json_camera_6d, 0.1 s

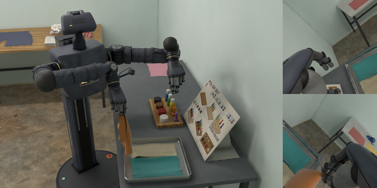R -94 94 1402, 3 89 46, 34 42 -84, 0, tips 17 33 124, 24 45 124, 6 44 124, -10 43 56, -22 42 51. L 153 -26 1425, 4 91 41, -16 -40 90, 50, tips 15 -14 124, 24 -79 126, 7 -80 125, -10 -40 66, -22 -39 60. Base. Camera 1070, -1 -86 -50
{"right": {"position": [-0.094, 0.094, 1.402], "rotation": [0.941, -0.177, 0.287, 0.336, 0.421, -0.843], "gripper": 0.000, "thumb": [0.017, 0.033, 0.124], "index": [0.024, 0.045, 0.124], "middle": [0.006, 0.044, 0.124], "ring": [-0.010, 0.043, 0.056], "little": [-0.022, 0.042, 0.051]}, "left": {"position": [0.153, -0.026, 1.425], "rotation": [-0.986, 0.103, -0.132, -0.163, -0.404, 0.900], "gripper": 0.050, "thumb": [0.015, -0.014, 0.124], "index": [0.024, -0.079, 0.126], "middle": [0.007, -0.080, 0.125], "ring": [-0.010, -0.040, 0.066], "little": [-0.022, -0.039, 0.060]}, "base": [0.000, 0.000, 0.000]}

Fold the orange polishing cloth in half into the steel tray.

{"right": {"position": [-0.112, 0.095, 1.399], "rotation": [0.944, -0.172, 0.280, 0.328, 0.438, -0.837], "gripper": 0.000, "thumb": [0.017, 0.051, 0.117], "index": [0.021, 0.038, 0.121], "middle": [0.005, 0.038, 0.120], "ring": [-0.010, 0.043, 0.056], "little": [-0.022, 0.041, 0.051]}, "left": {"position": [0.153, -0.026, 1.425], "rotation": [-0.986, 0.103, -0.130, -0.161, -0.404, 0.900], "gripper": 0.050, "thumb": [0.015, -0.015, 0.124], "index": [0.024, -0.079, 0.125], "middle": [0.007, -0.080, 0.125], "ring": [-0.010, -0.041, 0.065], "little": [-0.021, -0.039, 0.060]}, "base": [0.000, 0.000, 0.000]}
